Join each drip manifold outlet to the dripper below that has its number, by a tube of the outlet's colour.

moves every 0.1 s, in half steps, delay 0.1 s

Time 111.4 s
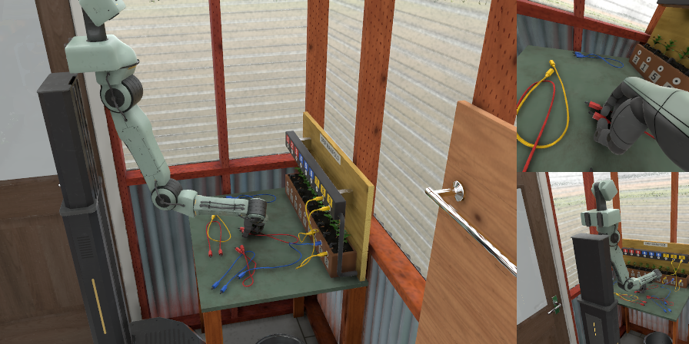C527 R479777658468594512536500593000t522542629i525567631m508552586r486549576e406716633

R500480500m500500496r500500497
R500486500m500500496r500500497
R500494500m500500496r500501497
hold
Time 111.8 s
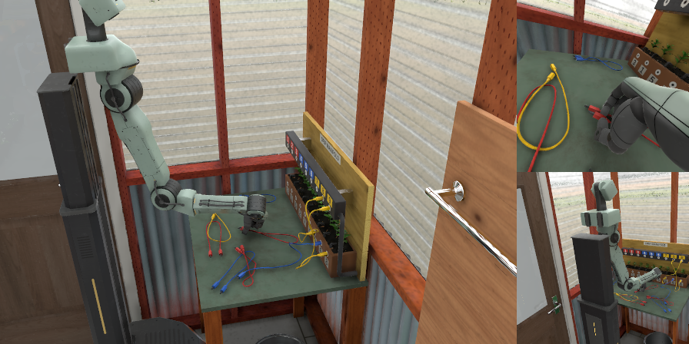C527 R479774658468594512536500593000t522543629i525567632m508552582r486549573e406716633

Rm500500496r500501497
hold
Rm500501497r500501497
hold
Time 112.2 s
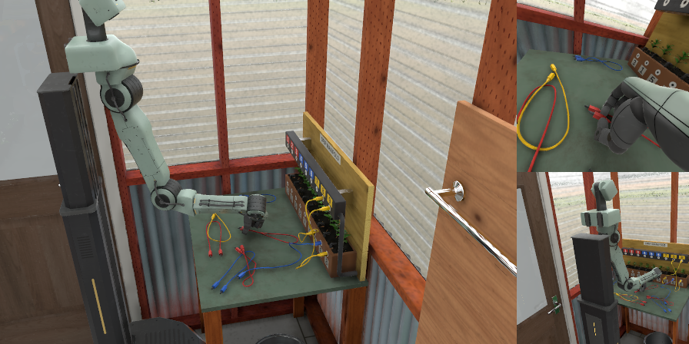C527 R479774658468594512536500593000t522543629i525567632m508552577r486550569e406716633

R500510502
R500522502
R500524500
R500518500
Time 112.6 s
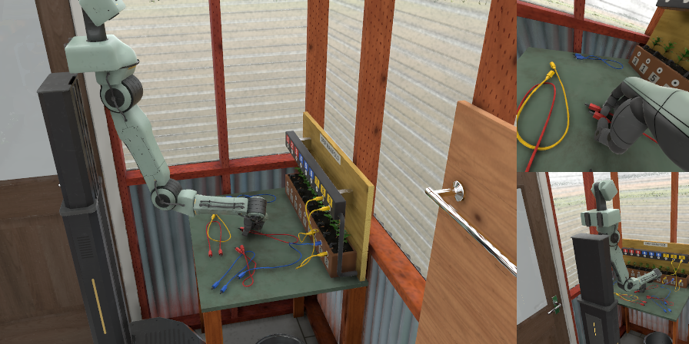C527 R479778658468594512536500593000t522543629i525567632m508553576r486551568e407716633

R500510500
R500504500
Rt504524486i505476483m500501499r500501500
hold
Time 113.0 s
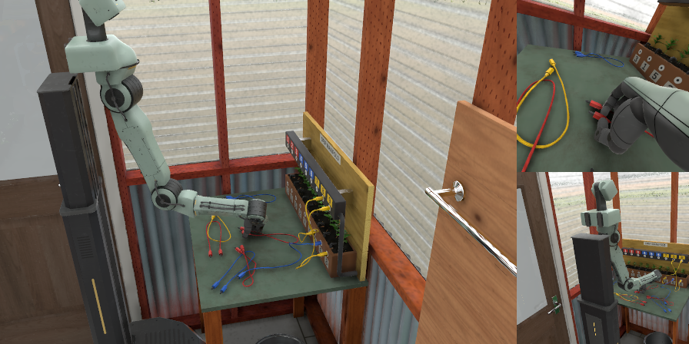C527 R479780658468594512536500593000t522543629i525567632m508553576r486551568e407716633

hold
hold
Rt503517490i504483488m500499503r500499502
Rt501503497i501498495m500498508r500499506
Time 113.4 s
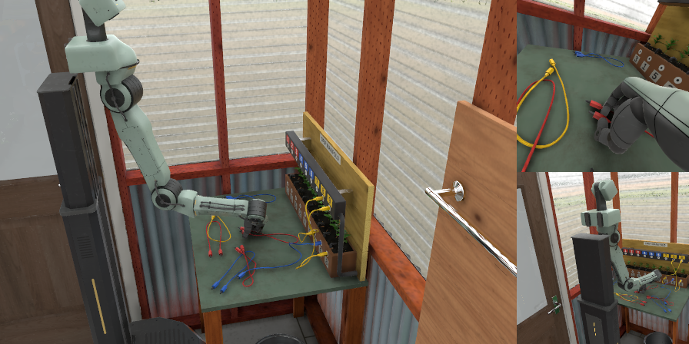C527 R479780658468594512536500593000t522543629i524567632m508554575r486552568e407716633

Rt500493501i499509498m500500510r500497511
Rt500491502i499511499m500500510r500497508
Rt500491501i499510501r500499506
Rt500497499i499503500r500500502
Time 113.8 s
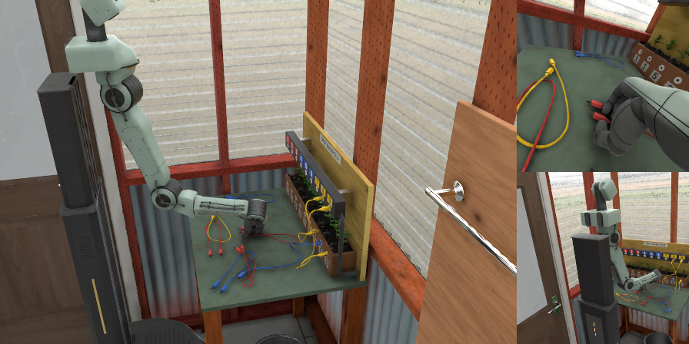C527 R479780658468594512536500593010t522536630i524577630m508552587r486548578e407716633

Rm500500501
Ri500499500
hold
hold
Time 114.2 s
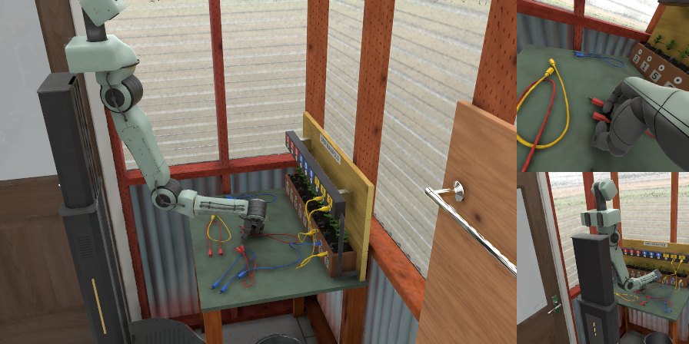C527 R479780658468594512536500593012t522535628i523578630m508552589r486548580e407716633

R500498498
R500492496
R500484492500504500500
R500480490502508500500
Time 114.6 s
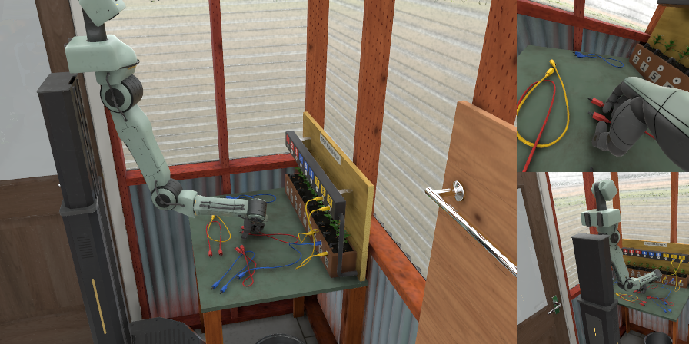C527 R479778658468594512537500593012t522535628i523578631m508552589r486548580e406716633

R501476484502510500500
R503474480500510500500
R503480486498508500500
R500490494
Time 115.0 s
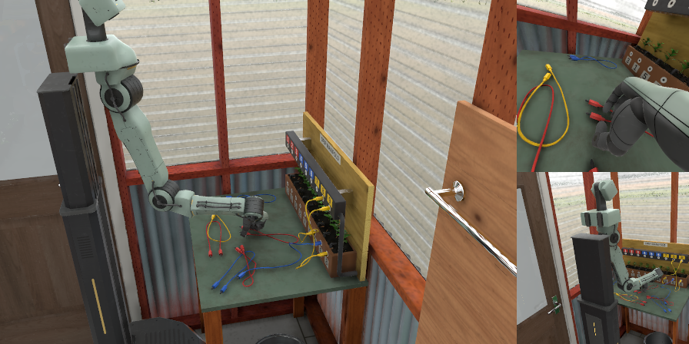C527 R480773654469594515543500590011t522535628i523578631m508552589r486548580e404716633

R500498498
hold
hold
hold
R502506508500498500500
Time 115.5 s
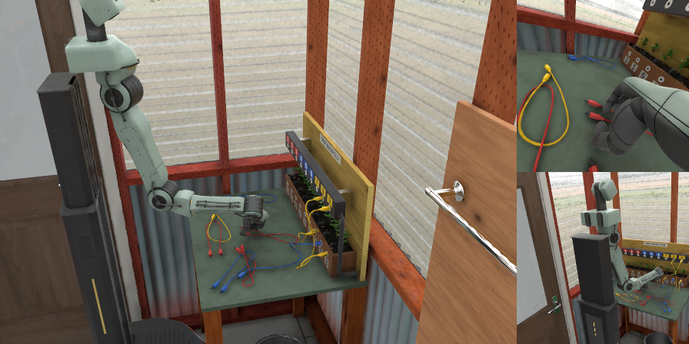C527 R480772654469594515544500590011t522535628i523578631m508552589r486548580e404716632

R501514516500494500500
R501520520500492500500
R503524518500492500500
R502524510
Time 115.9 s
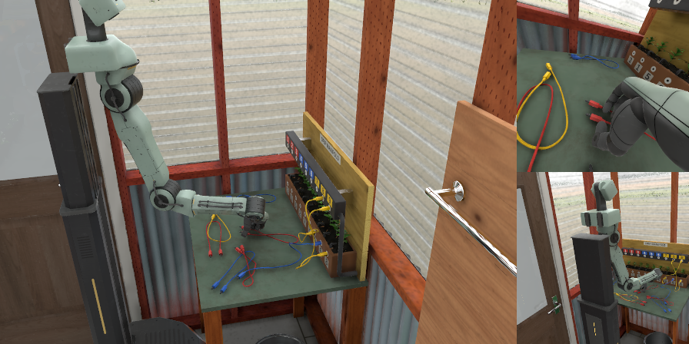C527 R480777658468594513539500592011t522535628i523578631m508552589r486548580e406716633

R500522504500498500500
R498518502
R498512500
R496506502
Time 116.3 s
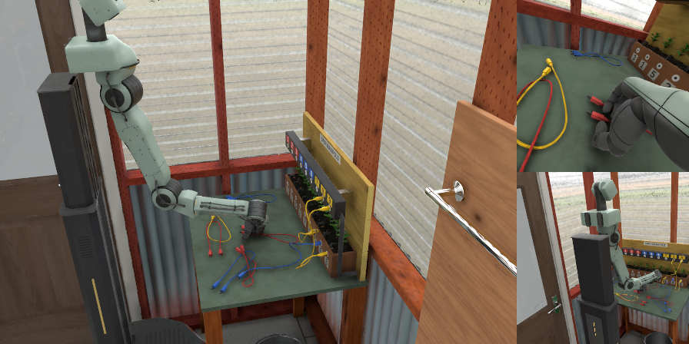C527 R480780658468594513538500592011t522535628i523578631m508552589r486548580e407715633

R494502504
R494502502500498500500
hold
hold
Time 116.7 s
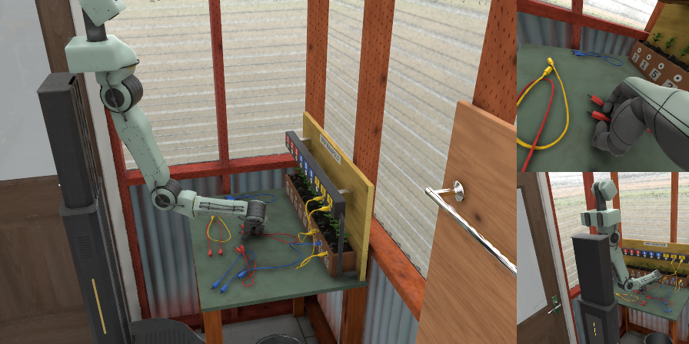C527 R479781659468594513538500593011t522535628i523578630m508552589r486548580e406716633

hold
R496498502t500503500i500497500
R494494502t500504500i501495500
Ri501495500
R500496502t500503500i501495500
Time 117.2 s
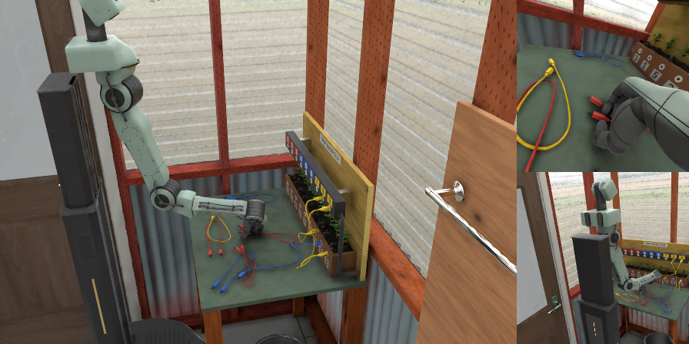C527 R478780659468594513538500593007t522538628i524574631m508552589r486548580e405716634

R500498502i500495500
Rt500502500i500495500
R498498500t500502500i500495500
Rt500503500i501495500
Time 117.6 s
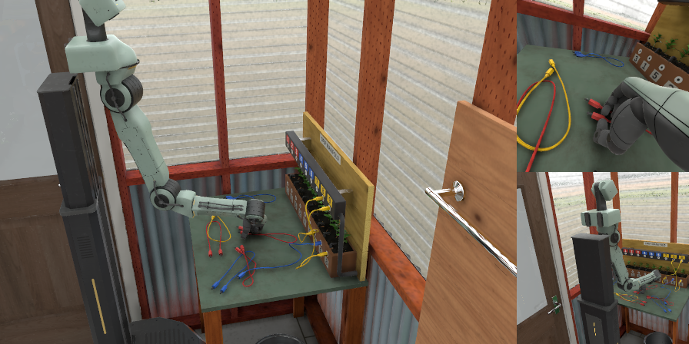C527 R478780659468594513537500593001t522540629i524568631m508552589r486548580e405716634

R500498500t500503499i501496498
R500494500t501514493i502487492m500500497r500500497
R500488500t503522488i504480487m500500496r500500496
R500484500t503525486i505478485m500500496
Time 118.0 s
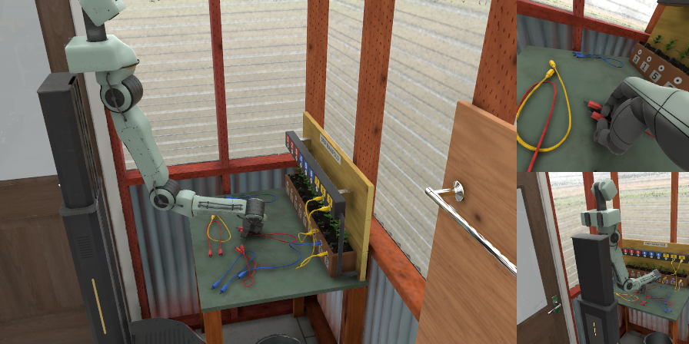C527 R478778659468594513538500593000t523542629i524567631m508552586r486548577e405716634

R500482500t503524486m500500496r500500497
R500480500i505477484m500500496r500500497
R500486500m500500496r500500497
R500492500m500500496r500501497
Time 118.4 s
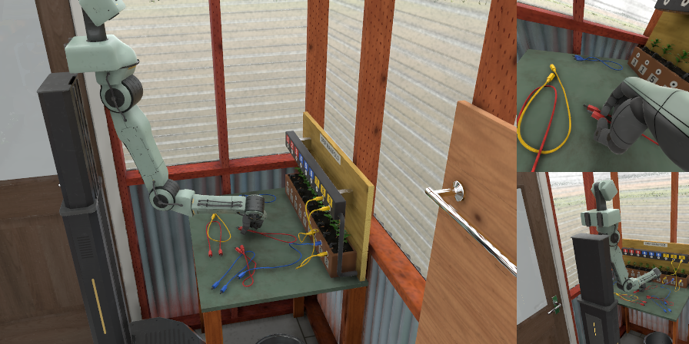C527 R478774659468594513538500593000t523542629i525567632m508553581r486548573e404716634

Rm500500496r500501497
hold
Rm500501497r500501497
hold
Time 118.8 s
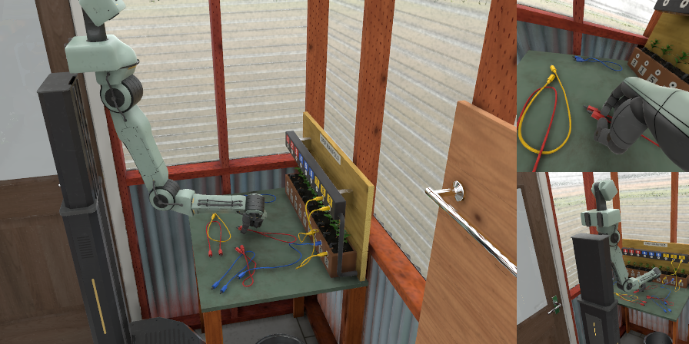C527 R478774659468594513538500593000t522542629i525567632m508553577r486550570e404716634

R500502500
R500512500i505477483r500502499
R500522500
R500522500
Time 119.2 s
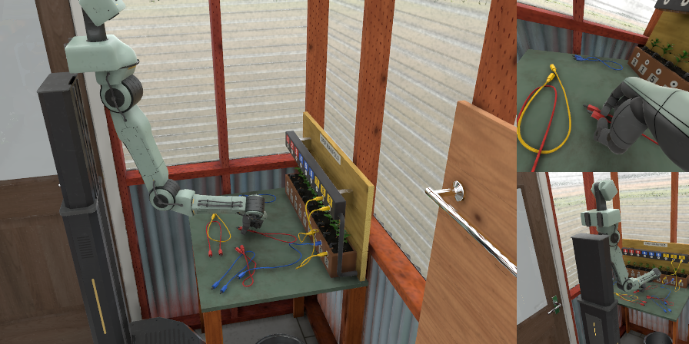C527 R478777659468594513538500593000t522542629i525567632m508554576r486552568e405716634

R500518500
R500512500
hold
hold
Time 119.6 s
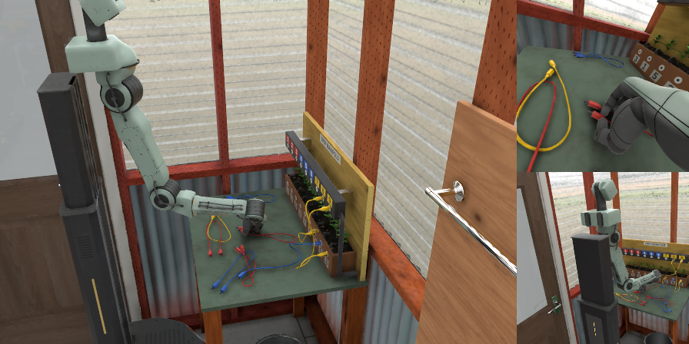C527 R478779659468594513537500593000t522542629i525567632m508554576r486552568e405716634

R500500500t503524485i505476483
Rt503521488i505480486m500500501r500499501
Rt501509495i502492493m500499506r500498505
Rt500496500i500506498m500499511r500497508
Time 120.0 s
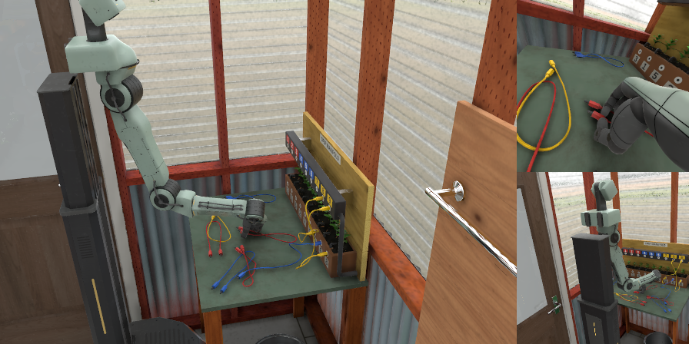C527 R478779659468594513538500593000t522542629i524567632m508553578r486551569e405716634

Rt500492501i499511498m499501509r500499506
Rt499491502i498511500m499500507r500499507
Rt500495500i499506501m500500503
Rt500499499m500500502
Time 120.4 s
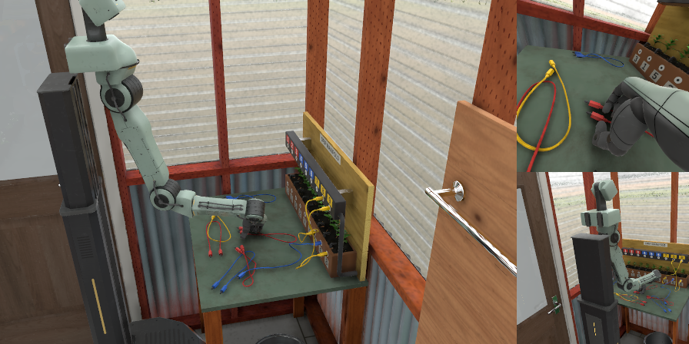C527 R478779659468594513538500593012t522534630i523578630m508553588r487549579e405716634

Rt500501499m500500501
Ri500499500
hold
R500498500
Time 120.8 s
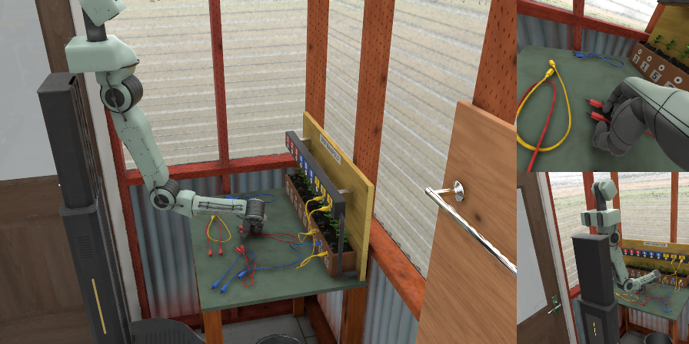C527 R478779659468594513538500593011t522535629i523578631m508553589r487549579e405716634

R500496498
R500490494500502500500
R498482492502506500500
R499476488502510500500
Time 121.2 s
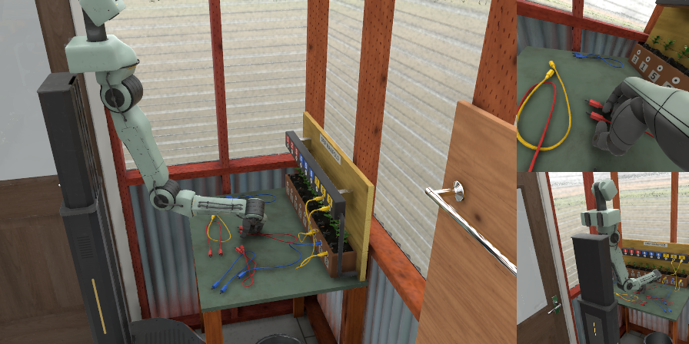C527 R478777658468594514539500592011t522535629i523578631m508553589r487549579e404716633

R497474482500510500500
R497478484498508500500
R498488492500506500500
R500494496
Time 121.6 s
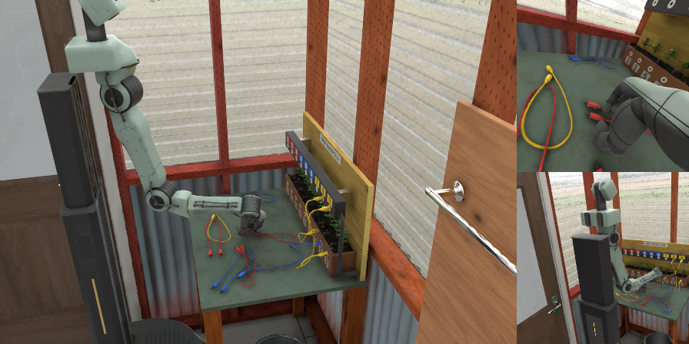C527 R477773655470594515545500589011t522535629i523578631m508553589r487549579e402717633

hold
hold
R502500500
R512506505500496500500
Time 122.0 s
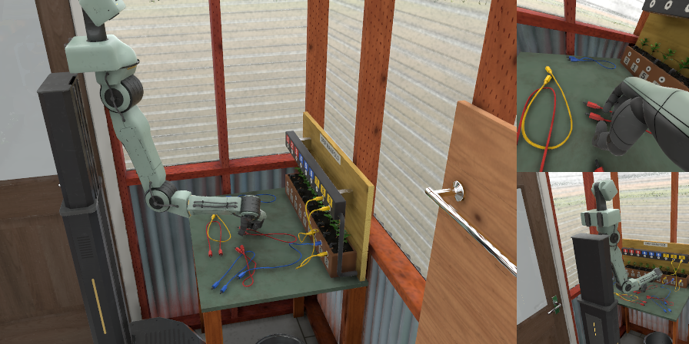C527 R478772655470594516546500589011t522535629i523578631m508553589r487549579e401717633

R520514509500494500500
R524522509500494500500
R522526507500494500500
R514524505
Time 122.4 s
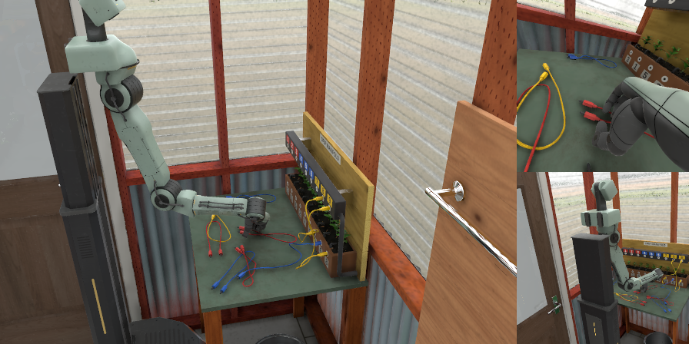C527 R482776656469594515542500591011t522535629i523578631m508553589r487549579e406716633

R506522502498498500500
R502518500498498498500
R498512500
R488506505
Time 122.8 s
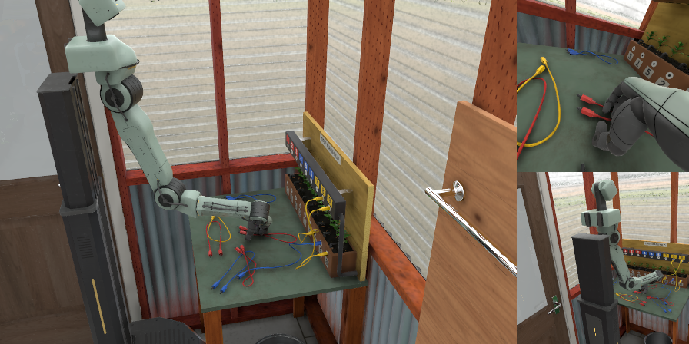C527 R483781657469594513540500592011t522535629i523578631m508553589r487549579e410715633

R478502509
R469502513
R469502513
R480502507
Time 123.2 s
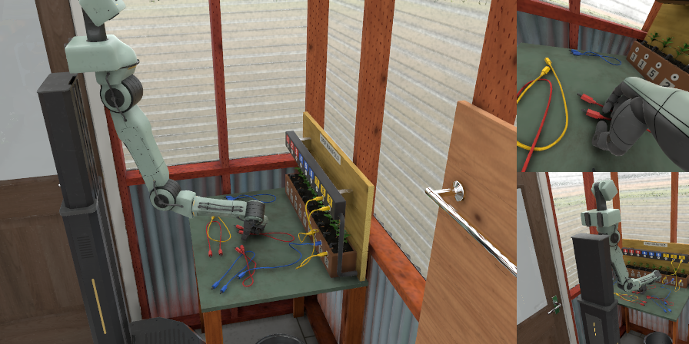C527 R478781659469594513540500592011t522535629i523578631m508553589r487549579e404716634

R492504504
hold
hold
R492500504t500502500i500497500
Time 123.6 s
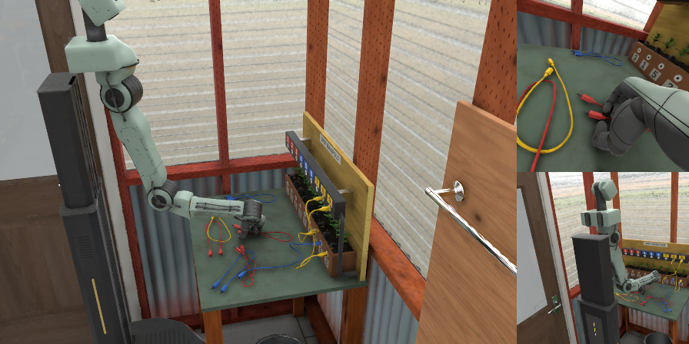C527 R477781659469594514540500592011t522535628i523578630m508553589r487549579e403717634

R486496505t500504500i501495500
R488496505
R494496502t500503500i501495500
R496496500i500495500
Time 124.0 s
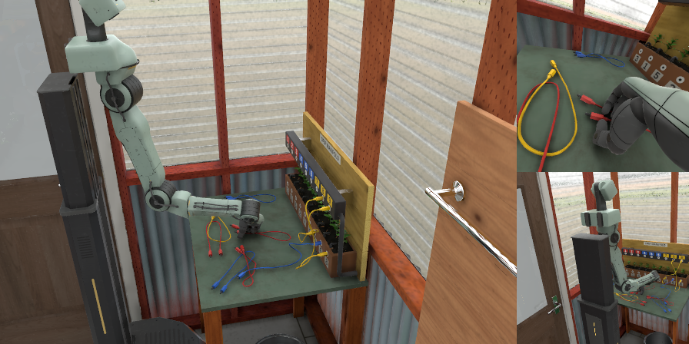C527 R475780660469594513540500592005t522539629i524573631m508553589r487549579e401717634

R498498500i500495500
Rt500502500i500495500
Rt500504500i501495500
R500496502t500503498i501496498
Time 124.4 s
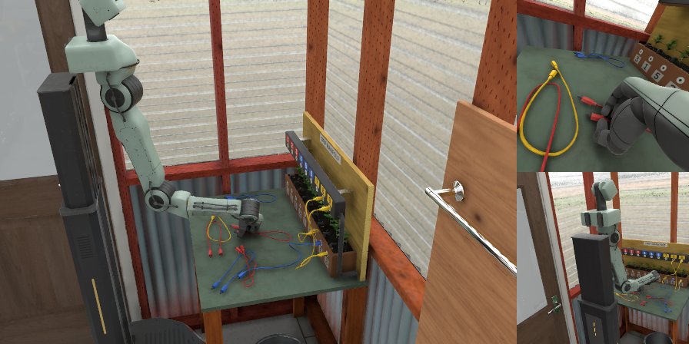C527 R474780660469594513540500592001t522540629i525567632m508553589r487549579e400717634

R498494500t501513493i502487492m500500497r500500497
R500490500t503522488i504480486m500500496
R500486500t503524486i505477484m500500496r500500496
R500480500t503524486i505478485m500500496r500500497
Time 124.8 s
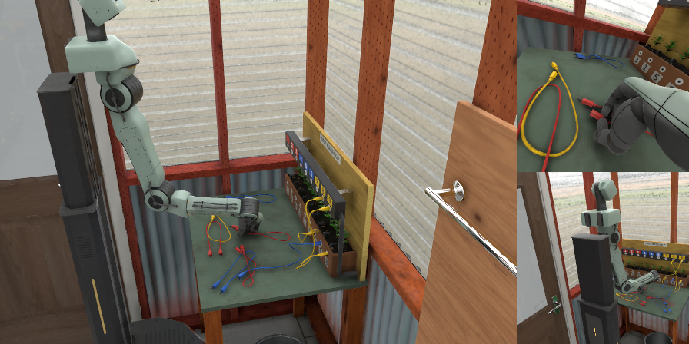C527 R474777660469594513540500592000t522545628i525563629m508553585r487549576e400717635

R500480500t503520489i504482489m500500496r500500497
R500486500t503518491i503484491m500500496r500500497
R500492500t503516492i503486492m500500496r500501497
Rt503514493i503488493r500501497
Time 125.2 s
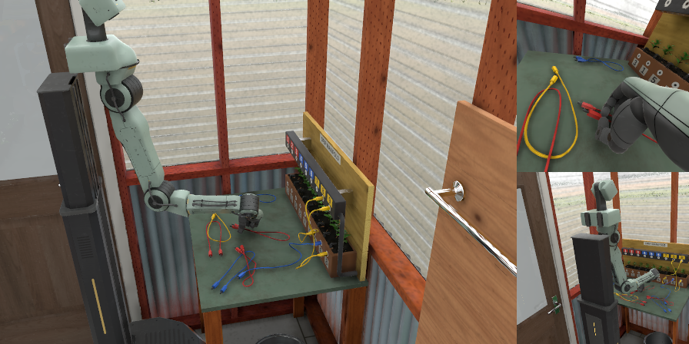C527 R474774660469594513540500592000t521545628i525563630m508553580r487549572e399717635

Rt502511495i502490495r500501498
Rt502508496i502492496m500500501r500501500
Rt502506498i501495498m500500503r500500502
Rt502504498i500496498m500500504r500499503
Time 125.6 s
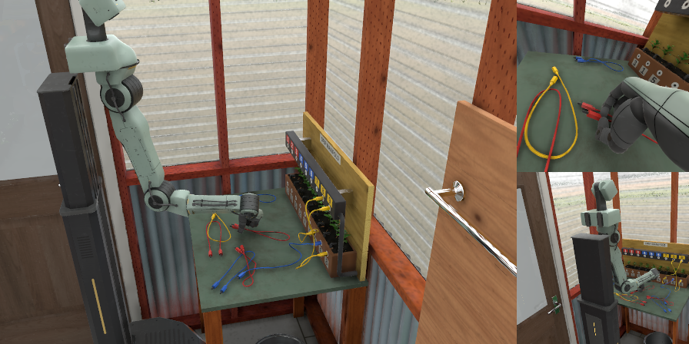C527 R474774660469594513540500592000t521544629i526563631m508553580r487550571e399717635

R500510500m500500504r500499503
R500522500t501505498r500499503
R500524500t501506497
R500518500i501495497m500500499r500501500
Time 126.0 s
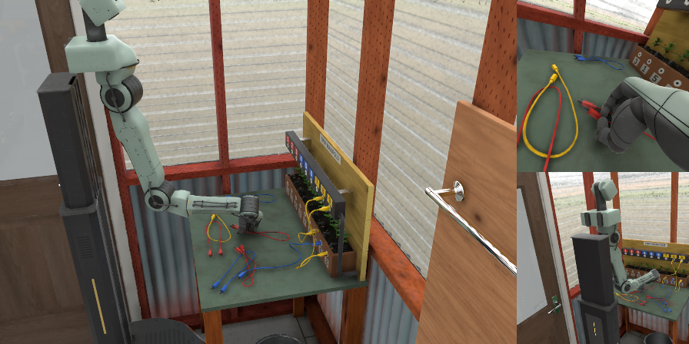C527 R474778660469594513540500592000t522544629i526563631m508553584r487549575e400717634

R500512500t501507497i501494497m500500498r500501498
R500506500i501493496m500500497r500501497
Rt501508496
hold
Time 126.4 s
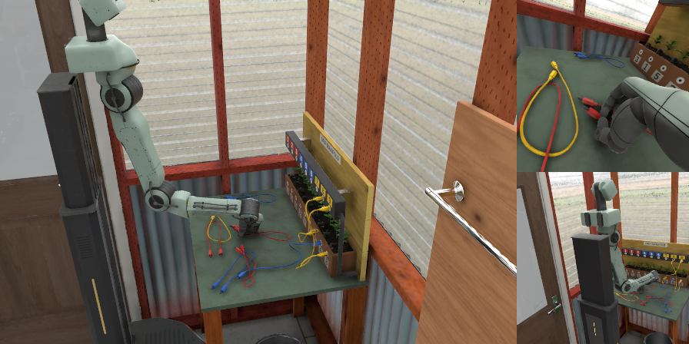C527 R474779660469594513540500592000t522544629i526563631m508553582r487550573e400717634

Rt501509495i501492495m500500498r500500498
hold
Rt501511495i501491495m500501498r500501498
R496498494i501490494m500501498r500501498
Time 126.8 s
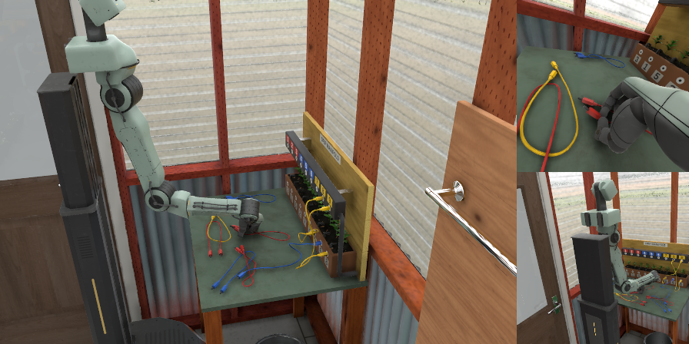C527 R474779660469594513540500592000t522545629i526563631m508553579r487550570e400717634

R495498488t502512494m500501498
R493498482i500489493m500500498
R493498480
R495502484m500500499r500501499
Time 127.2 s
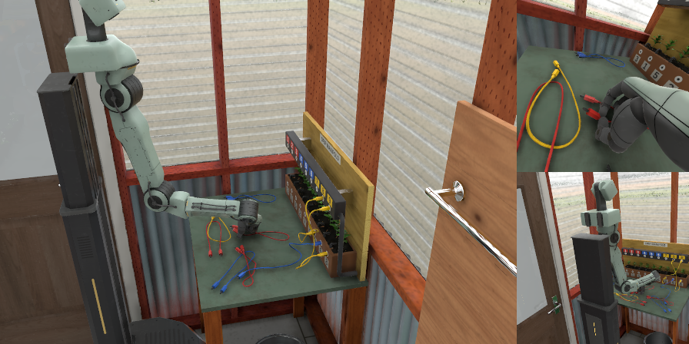C527 R473779657469594514540500592000t521545629i529562631m508554577r487551569e399718634

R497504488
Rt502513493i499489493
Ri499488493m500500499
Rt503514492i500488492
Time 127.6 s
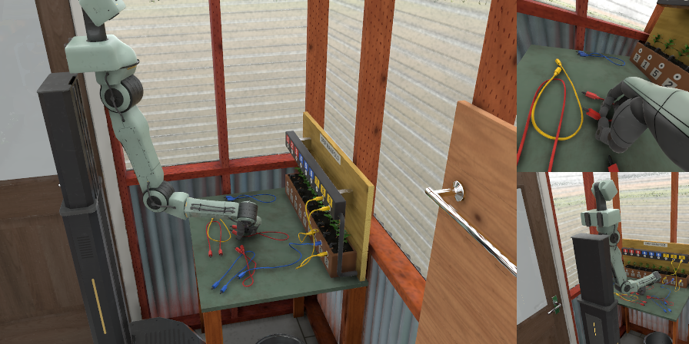C527 R472780655469594514540500592000t521545629i526562631m508554576r486552568e399718634

Rt503513493i502489493r500500499
Rt503512493
Rt503508495i501494495m500500503r500499502
Rt502498498i500506498m500499509r500498506
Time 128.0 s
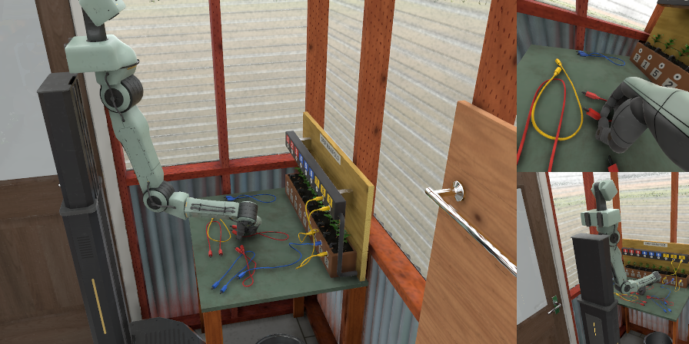C527 R473779655469594513540500592000t521545629i525562631m508554576r487552567e399718634

Rt501491501i498514500m500499507r500497510
Rt501489502i498515501m500499509r500500508
Rt500492501m500500506r500499506
Rt500497499i500503500m500500505
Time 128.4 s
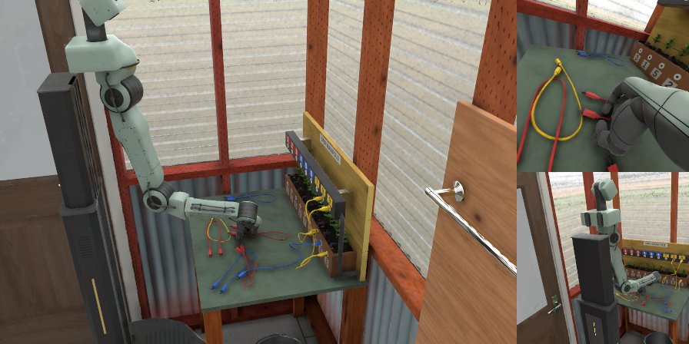C527 R473779655469594513540500592009t522536630i524576630m508552586r487550577e399718634

hold
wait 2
R500502500
hold
R498500500
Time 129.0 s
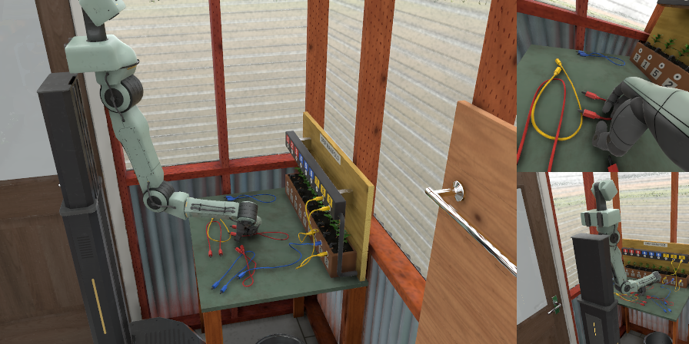C527 R472780655469594513540500592011t522535629i524578630m508552590r487548579e399717634

R494500502
R490502504
R490502504
R492502504
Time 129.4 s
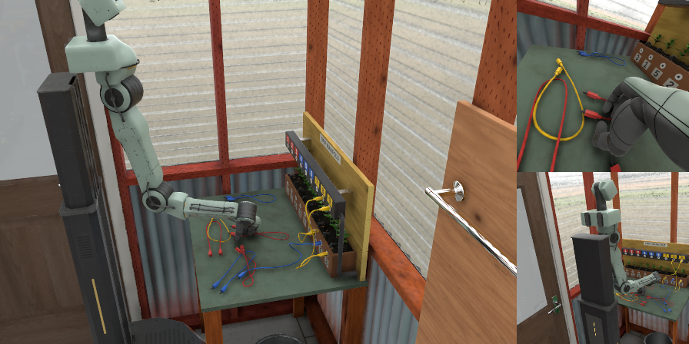C527 R471780655469594513540500592011t522535629i524578630m508552590r487548579e398718634

R496500502
R498500500
hold
hold
R498486496502496502500
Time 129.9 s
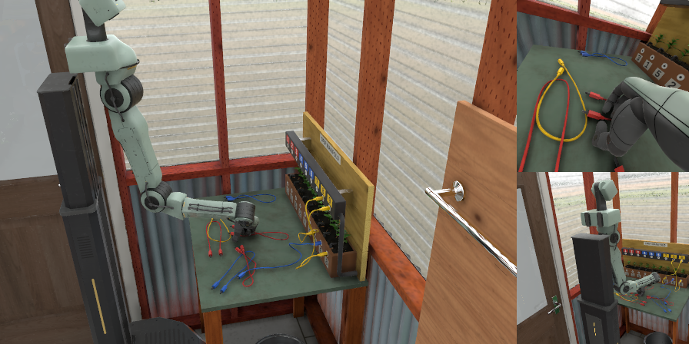C527 R470780656469594513540500592011t522535629i524578630m508552590r487548579e396718634

R496472492502490502500
R495466488500486500500
R491470486500484500500
R492480490500488500500
